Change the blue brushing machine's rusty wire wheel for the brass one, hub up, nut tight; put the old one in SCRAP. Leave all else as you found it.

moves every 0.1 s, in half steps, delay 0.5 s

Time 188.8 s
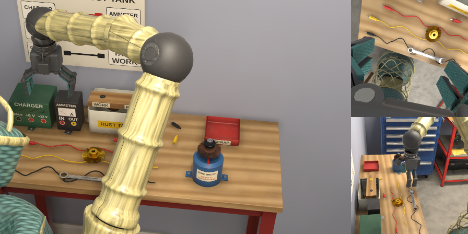C539 R419762594501600500600499496112e504676514

hold
B500500494
B500500479
B500500461
R505498497 B500500450
B500500450
R500500500 B500500461
B500500479
R497500503
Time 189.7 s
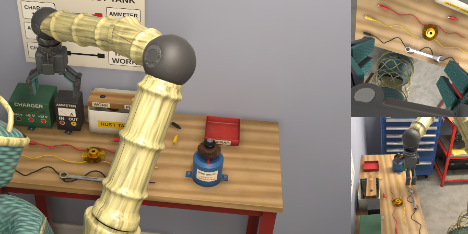C539 R425762594501600499600499492112e506676511

R494500502
hold
hold
hold
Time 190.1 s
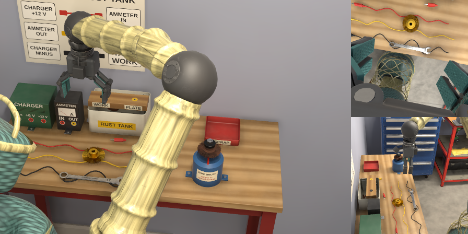C539 R446762589500600500598500479112e516677496

R509520492500482500460
R520542480501462501460
R531560472501440501460e572542506
R536570468501420501473e583558512
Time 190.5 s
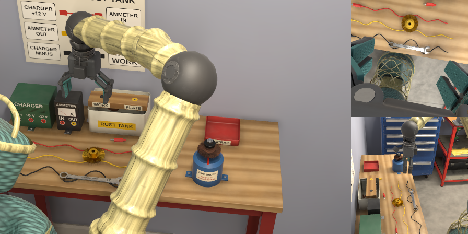C539 R446762590501600499598499478112e516676495

R536576468500406500500e587566514
R536574468501400499500e584572514
R535574467501398499500e581574513
R535576467499400499500e574574512
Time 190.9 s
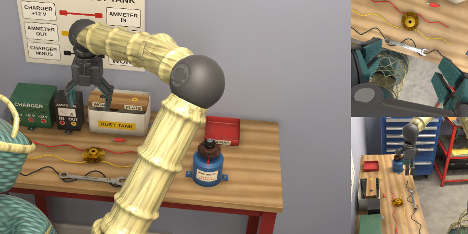C539 R449768587500600500600500498084e520679496

R533576468499410499500e563570508
R529570472500422500500e554562503
R521556479500444500500e538546504
R513540488500464500500
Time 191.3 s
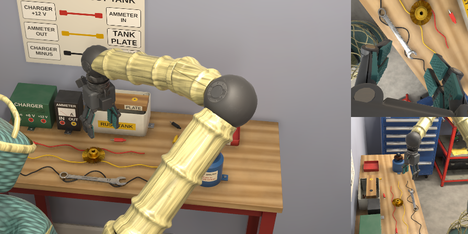C539 R457784580500600501577500564070e539693498

R506522495500482500500
hold
R499500499
hold
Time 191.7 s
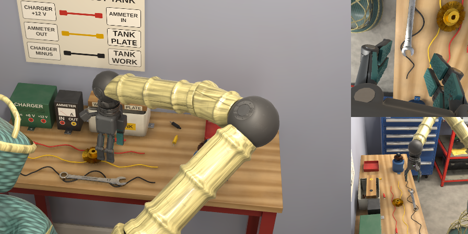C539 R464800573500600500523500597070e553708500

R496502501500500500468
R479514503
R460530506
R450544510
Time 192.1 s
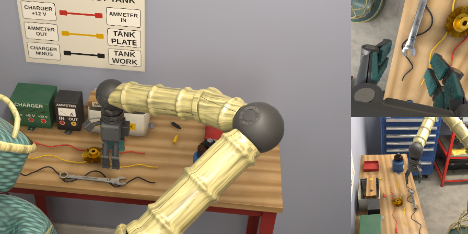C539 R465804572500600500511500599070e556712500

R451552508e463508554
R457558506e469514552
R464560505500500500500e473516548
R477558501e481518539
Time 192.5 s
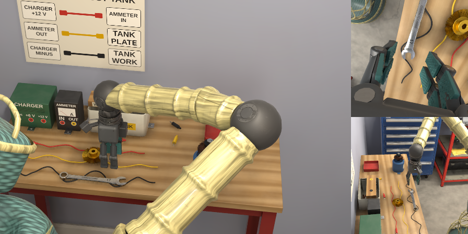C539 R462806573499600500511500599042e555712502

R487552501
R496540501
R500528500
R500516500
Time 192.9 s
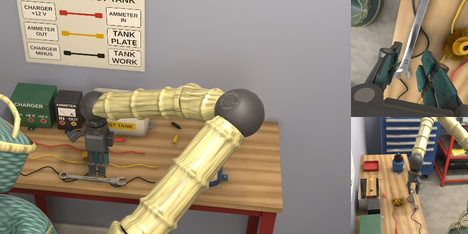C539 R453818574500600500511500599038e547713513

R500504500500498500462
hold
R500504500501500501500
hold
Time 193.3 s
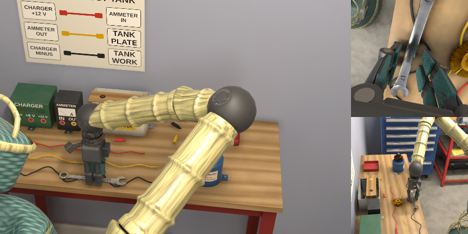C539 R450828575500600500511500599038e543716520

hold
hold
R500476500
R507448502500496500500e516488473
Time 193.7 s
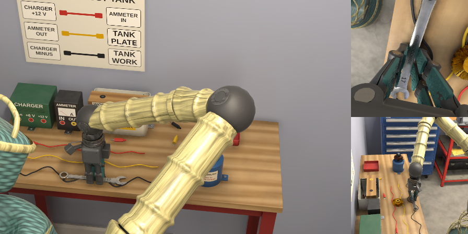C539 R450829575500600500510500599018e543716521

R531424508500490500500e535490455
R557418513500486500500e547496442
R580422517500482500500e556504437
R591432521499480499500e556512437
R595440523499478499500e552516441
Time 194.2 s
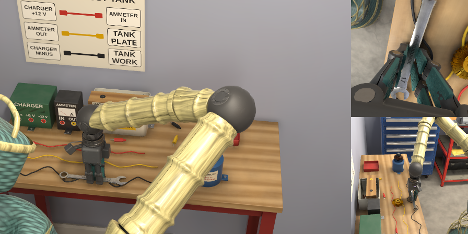C539 R450828575500600500510500599018e543716520

R598446523500476500500e549520443
R601448523501476499500e546522449
R602452525500476497500e540522454
R603456526500476497500e535522458
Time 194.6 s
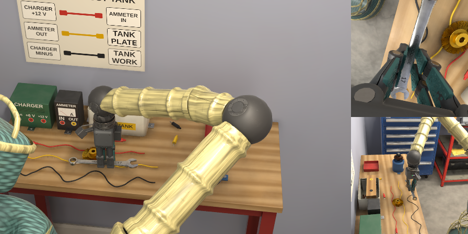C539 R462811577500600500500500600018e553715508

R603458526500476497500e531522462
R605458525501480499500
R599462524500482500500
R578470519499486499500
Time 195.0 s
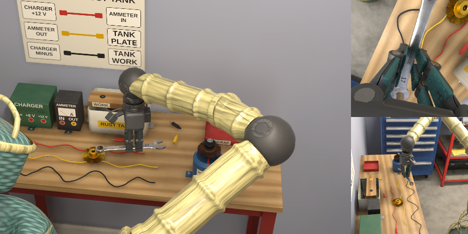C539 R483799582499600500483500599018e565720496

R554480513500492497500
R528490507
hold
hold
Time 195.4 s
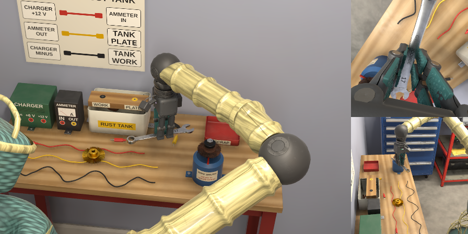C539 R505790588499600500466500594018e572725487

hold
R499498501
hold
R497500508500516500500e498502507
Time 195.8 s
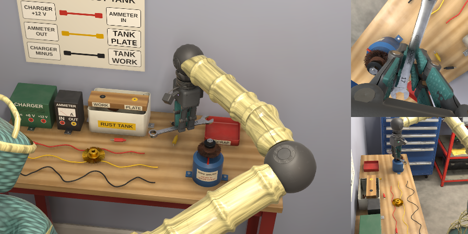C539 R518785591499600500460500592018e574726483

R493504519500544500500e491494516
R493508528500572500500e480480523
R491508532500592500500e476474524
R491510532500602500500e473472524
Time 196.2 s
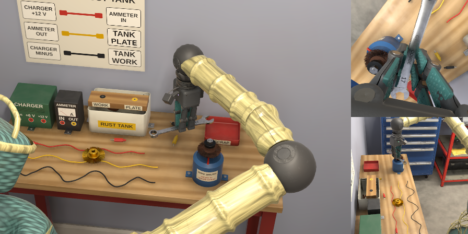C539 R518785591500600500460500592018e574726483

R497514532500606500500e470470524
R501514528500600500500e475474520
R506510516500578500500e485482508
R514508504500550500500
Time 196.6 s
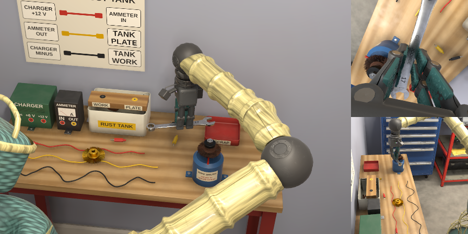C539 R518787595500600500490500599018e572724487

R517506493500524500500
R516504488
R516504485
R516502485
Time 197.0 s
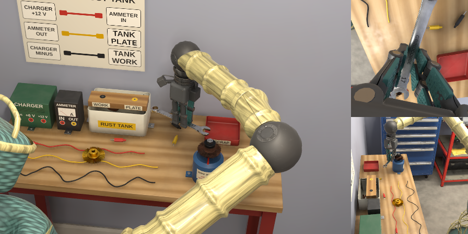C539 R517790601500600500562500579018e566718492

R519500486
R515498490
R506496495
R501498499
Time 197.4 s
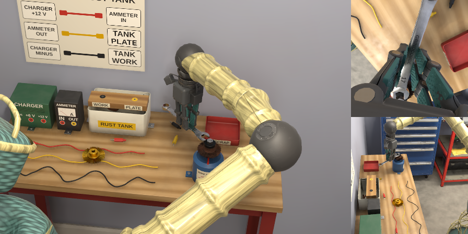C539 R521792601500600500579500562018e566717490

hold
hold
R493498495500490500500
R488498489501478499500
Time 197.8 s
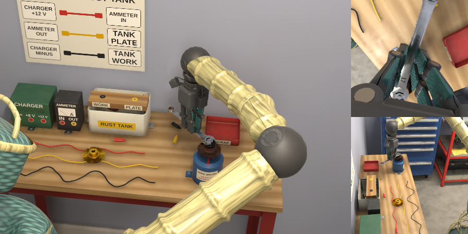C539 R524792598500600500579500562018e568718487

R487498485501474499500e509510492
R485498484500468500500e512514492
R480498475499456501500e513514488
R478498466499444501500e517516483
R480498459499438501500e520518477
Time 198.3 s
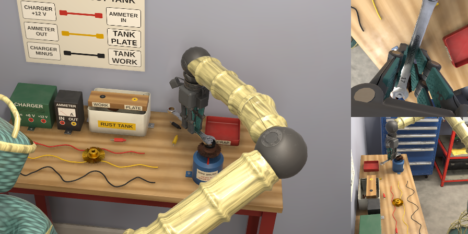C539 R524792597500600499577500564018e568718486

R484498458499438501500e521520476
R488498457500440500500e521522473
R493498458500442500500
R498500464499450499500
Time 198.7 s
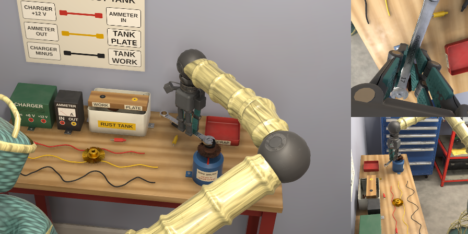C539 R521792594500600500561499579019e570720484

R500498473497462500500
R500498484497478500500
R500498494
hold
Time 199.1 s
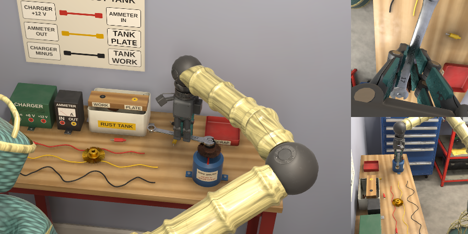C539 R517792585500600501521499598018e575725479

hold
R483500496
R467498490500502500500
R454492487e494490508
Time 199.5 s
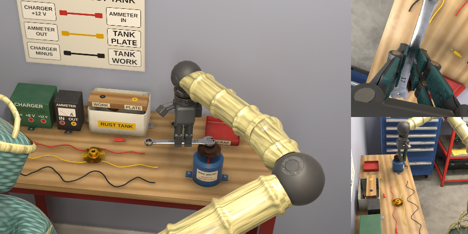C539 R517792579500600500492500600018e577727475

R448488487500504500500e491488511
R426494486500506500500e479476524
R399500488500506500500e467466538
R383512492500506500500e457462554
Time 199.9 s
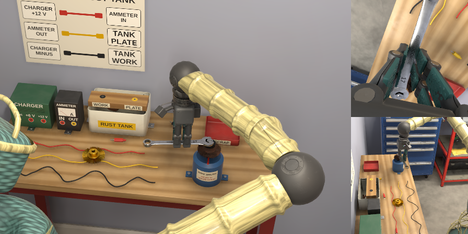C539 R515792579500600499492501600018e577727475

R380526494500508500500e451462562
R384540496500510503500e448468568
R385550497500510503500e445476573
R391560498500510503500e441484579
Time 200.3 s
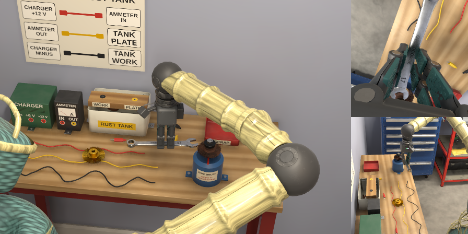C539 R501791576500600500496500600018e574723478

R398570500501510501500e437488580
R411582502501508501500e440498580
R425590503501506501500e446510578
R450584501500506503500e461518561
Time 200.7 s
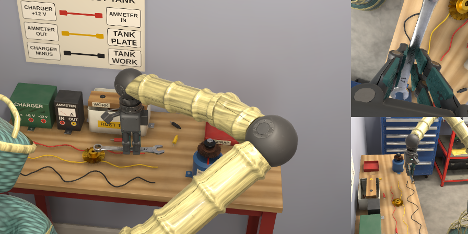C539 R476798574501600500502500600018e563715492

R476570500e478520541
R493550501501502501500e490518525
R499534501e498514515
R500516500
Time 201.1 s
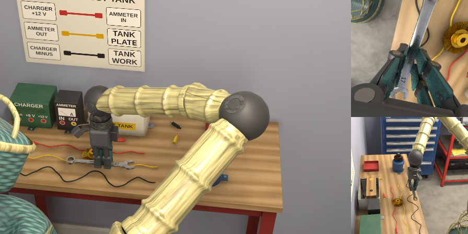C539 R455814574501600500509500600018e549712509

hold
hold
hold
R499502501500500500520
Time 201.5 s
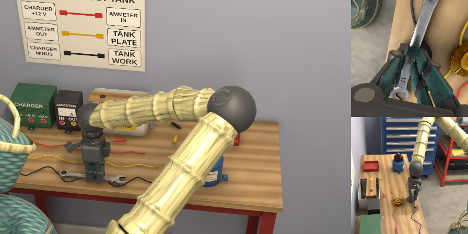C539 R450828575500600500511500599018e543715520

hold
hold
hold
hold
hold
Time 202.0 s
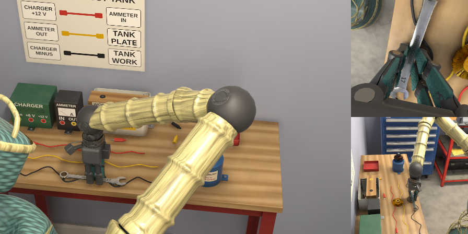C539 R450829574500600500511500599018e543716521

R500474497
R501444499500504500492
R514428501500526500500e510468459
R531430502500554500500e514466450
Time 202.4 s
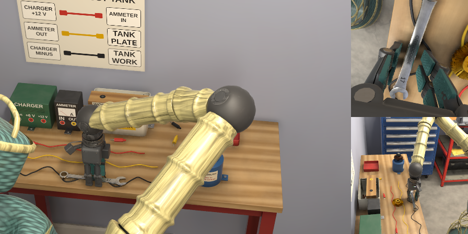C539 R450829575500600500511500599038e543716521

R555434505499582501500e519460435
R572436506499602501500e519454425
R580444506500610500500e516456424
R580452506499612499500e507458430
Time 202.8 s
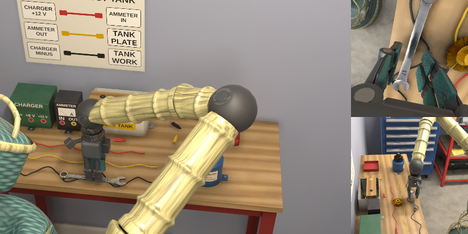C539 R451821575500600500515500599033e543713518

R578460506497612500500e500458436
R573462507499612499500e492456440
R573466507499614499500e486456445
R573470507499614499500e479456449
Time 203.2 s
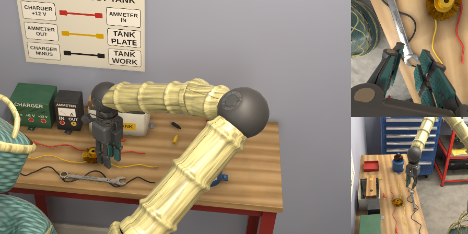C539 R464807576499600500572500569030e547705504

R573470507499612499500e473454454
R573472507499612499500e468454458
R575474506500612500500e462454464
R576474507499612499500e455454468
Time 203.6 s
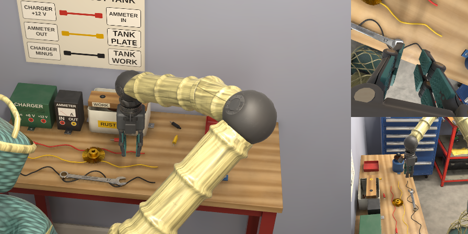C539 R480798577499600500600501492030e549696489

R578474506499612499500e451458474
R579476508499612499500e449460481
R586478507499612499500e447460488
R592480507499610499500e446464497
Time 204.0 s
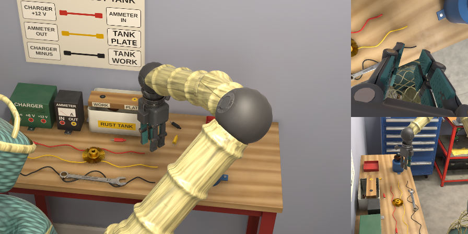C539 R497792578499600500559500419030e544687479

R593484508499602499500e451472506
R587490508500590497500e459482515
R568502507500568497500
R544512504500544500500
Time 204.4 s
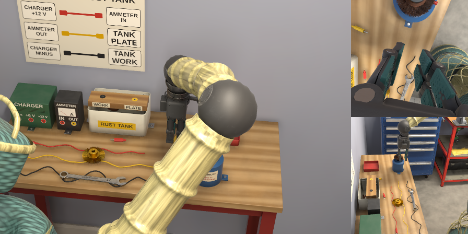C539 R514787580499600500478500403030e534678473

R521510503500522500500
hold
R500500500
hold
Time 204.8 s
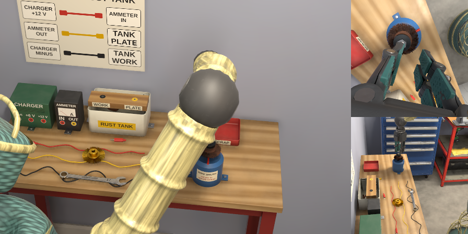C539 R534784581500600500418500442030e525672474

R499502499499502499497
R499512499499516499497
R497524500500530500500
R497528500500522500500e472494522
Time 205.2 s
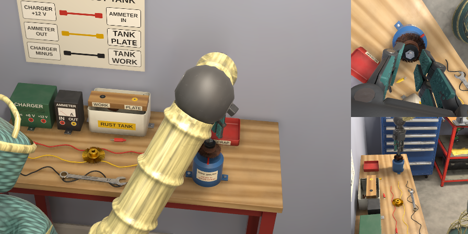C539 R538786582499600500411499455030e522672476

R499528499500510500500e470494524
R499516499e479496516
R499504501500500500473
hold
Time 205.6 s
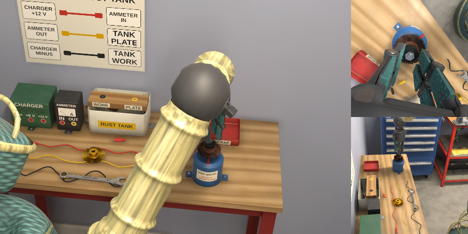C539 R538788582500600500407500463027e521671478

hold
hold
hold
hold
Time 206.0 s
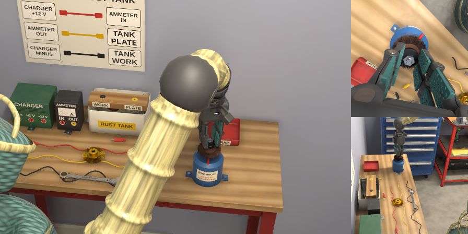C539 R538792582500600500405500470024e515670482

R497500500501450499500
R497500500501400499500e583530467
R499500501501382501500
R499500501500382503500e604550464
R499500501501382501500e601556466
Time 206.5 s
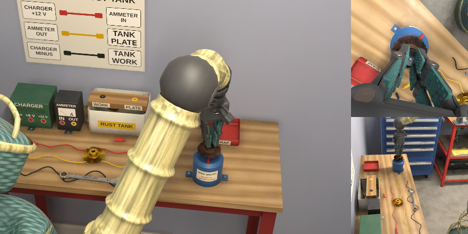C539 R538792582500600500405500470013e515670482

R499500501501380501500e595560469
R499500501501380501500e588562476
R499500501501380501500e582564478
R497500500501380501500e575564482
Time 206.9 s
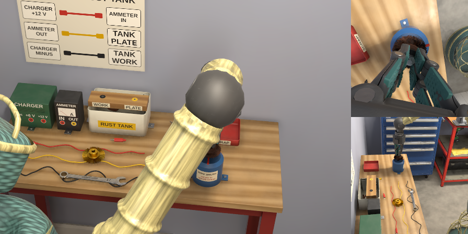C539 R538792582501600500446500416013e528675477

R499498501501382501500e567564486
R499498501500384500500e560562489
R497498500500386500500
R497498500501388501500e544554493
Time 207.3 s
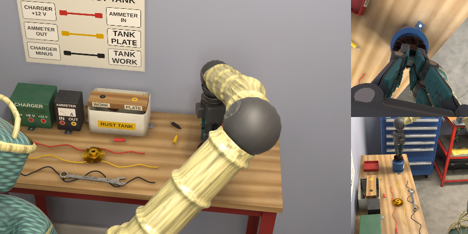C539 R538792582501600500531500405013e547687471

R497498500503390500500
R499498499501392501500e537548497
R499498499500392500500
R499498499500392500500e528544499
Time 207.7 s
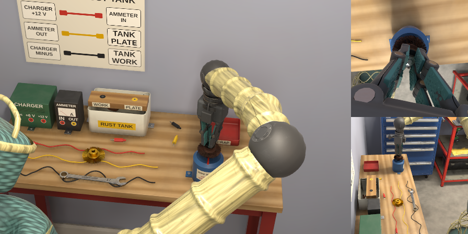C539 R538792582500600499593499463013e561700469

R499498499500394500500
R499498499500394500500e524538500
R499498499501392499500
R499498499501392501500
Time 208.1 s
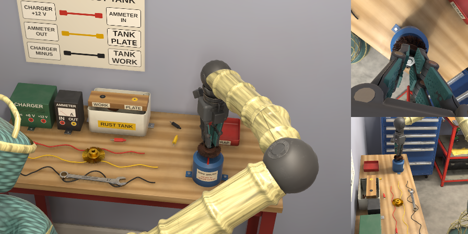C539 R538792582500600500590500544013e569710468

R499498499500394500500e517532501
R499498499501394499500
R499498499501394499500
R499498499500396500500e513526502
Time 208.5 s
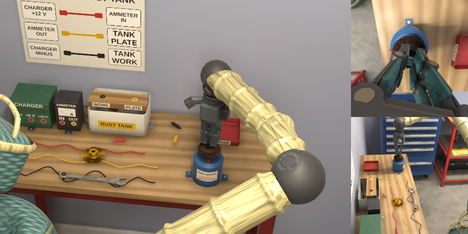C539 R538792582500600500531500595013e575719468

R499498499500398500500
R499498499500398500500
R499498499500398500500e510524502
R499498499500398500500
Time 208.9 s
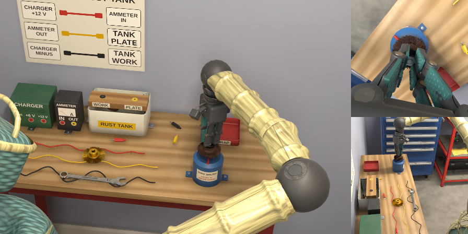C539 R538792582500600500452500588013e578725468

R499498499500404500500
R499498499501440499500
hold
R499500499500496500500
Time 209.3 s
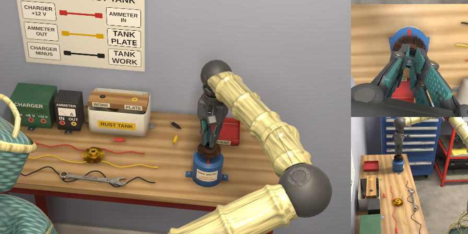C539 R538792582500600500404500529013e580730469

R500500500500500500500
hold
R500500500500502500511
hold
